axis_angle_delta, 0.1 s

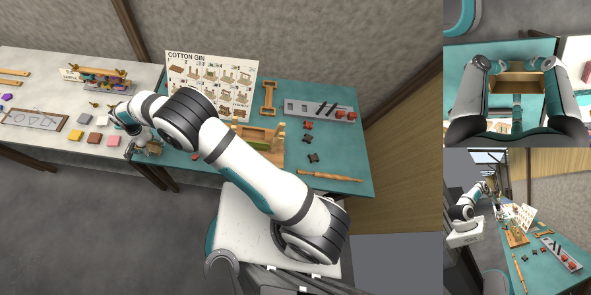R 337 596 853, 0 0 -100, 85 53 0, 75, tips 0 -34 146, 32 -11 146, 37 52 146, -22 30 146, -60 -19 147. Base. Camera 2 201 1658, 43 7 -90, 16 -99 0

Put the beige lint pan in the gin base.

position: 0.0 0.0 3.1; rotation: -0.91 0.41 -0.02 0.1; gripper: 6.0; thumb: 0.0 1.2 -0.4; index: -1.3 0.9 -0.6; middle: -1.4 -1.8 -0.3; ring: 1.1 -1.6 -0.8; little: 2.1 0.8 -0.3
base: 0.0 0.0 0.0
